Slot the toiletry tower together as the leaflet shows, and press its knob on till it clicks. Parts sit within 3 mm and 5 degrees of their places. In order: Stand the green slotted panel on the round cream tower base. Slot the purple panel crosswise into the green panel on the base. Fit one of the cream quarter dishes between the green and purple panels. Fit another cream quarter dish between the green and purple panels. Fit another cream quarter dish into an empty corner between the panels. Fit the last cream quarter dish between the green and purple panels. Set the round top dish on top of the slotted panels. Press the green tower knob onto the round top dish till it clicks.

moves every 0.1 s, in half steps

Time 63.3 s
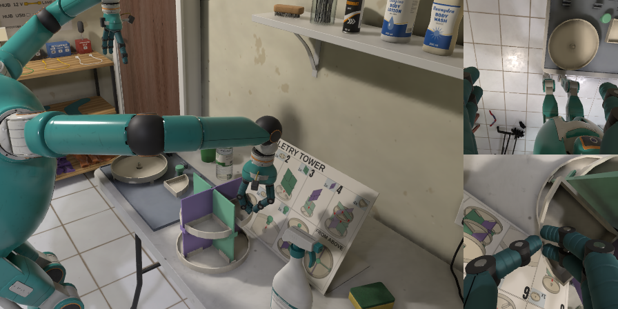C528 R517664481490599501402490518000t500493643i512507645m488508645e458593446 L398599618500600500562500421126t500575645i512426647m488426647e334575638

R483520511496502496500
R483518511496502496500
R489512507
R492508505498500498500
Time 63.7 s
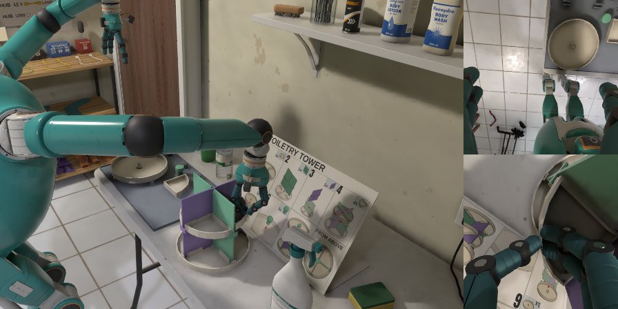C528 R514668483492600498402493519000t500493643i512507645m488508645e457593444 L398599618500600500562500421126t500575645i512426647m488426647e334575638

R494508502
R492510503
R494512500
R498514500
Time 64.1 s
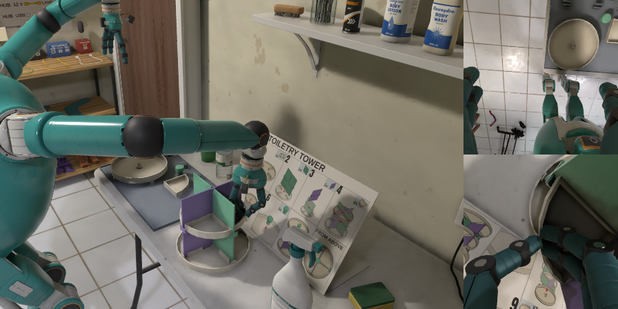C528 R513670483493600498402494519000t500493643i512507645m488508645e457593443 L398599618500600500562500421126t500575645i512426647m488426647e334575638

R500512500
R500508500
Re498496504
hold
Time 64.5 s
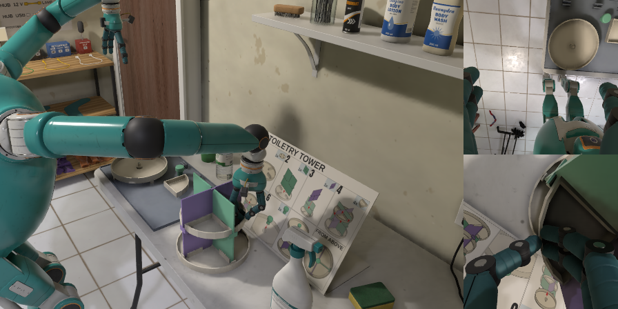C528 R513672483493600498402493519000t500493643i512507645m488508645e457594444 L398599618500600500562500421126t500575645i512426647m488426647e334575638

Rt500524485m500478487
R500502500
Rt500519490i500484492m500483491
Rt500507497i500494498m500494498
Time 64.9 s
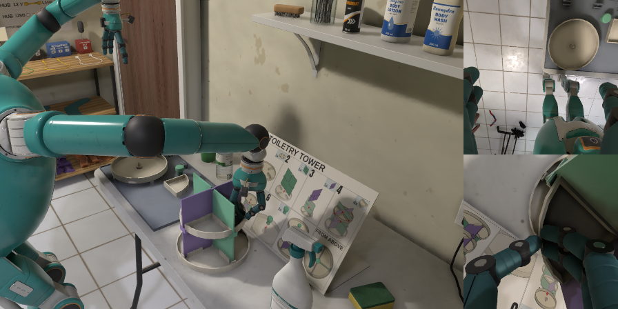C528 R513672483493600498402493519000t500492643i512507645m488508645e457593444 L398599618500600500562501421126t500575645i512426647m488426647e334575638

Rt500499500i500501500m500501500
Rt500498500i500502500m500502500
Rt500498500m500502500
hold
R500498500t500497500i500503500m500503500
R500488500t500493501i500507501m500506501
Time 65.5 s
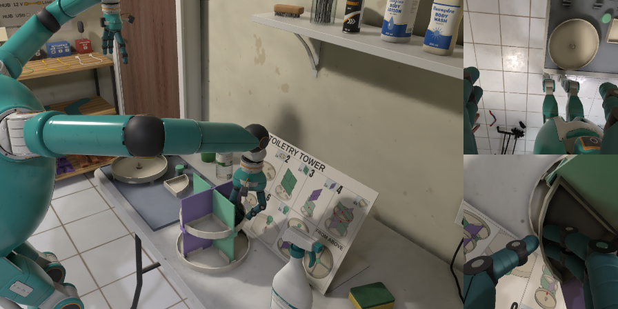C528 R513672484493600498402493519004t500489643i512510645m488511645e457593444 L398599618500600500562500421126t500575645i512426647m488426647e334574638

R500474500t500493501i500508501m500507501
R502450498t500494502i500506501
R504428500t500496501
R499408508m500502500
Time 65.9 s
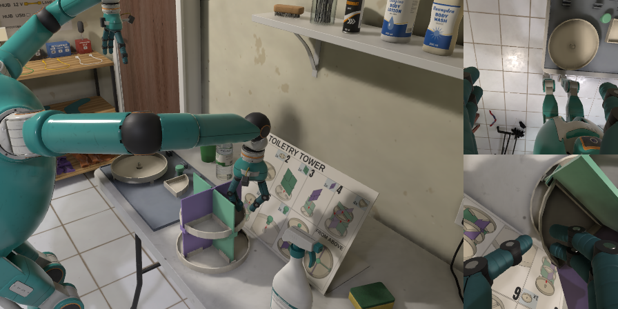C528 R513662483493600498402494519019t500482645i512518646m488518646e456591443 L398599618500600500562501421126t500575645i512426647m488426647e334574638

R490402523500498498500i500501500
R472416546
R456440570500498498500
R447474587502498498500e501482518
